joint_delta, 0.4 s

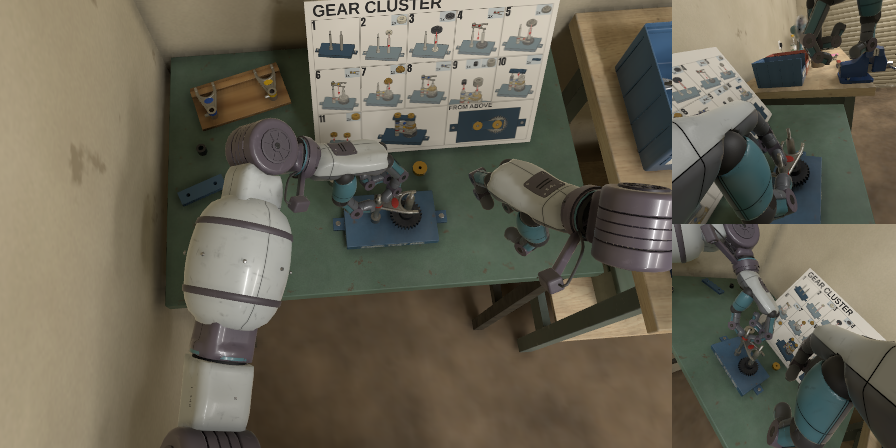R joints 82 58 -87 127 47 -66 59, 576 -148 1060, -1 0 -100, 96 29 -1, 20, tips 25 30 134, 26 86 135, 9 54 93. L joints 51 17 -36 70 86 -83 -39, 689 -6 947, -36 -27 -89, -30 94 -17, 5, tips 24 -37 134, 27 -68 135, 9 -56 79. Torso joints 568. Camera 369 153 1849, 32 -8 -95, -26 -97 -1

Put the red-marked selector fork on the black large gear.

R499500500500500500500501t500500500i500500500m500500500 L488493494470497516466495t501487494i502511493m500500500
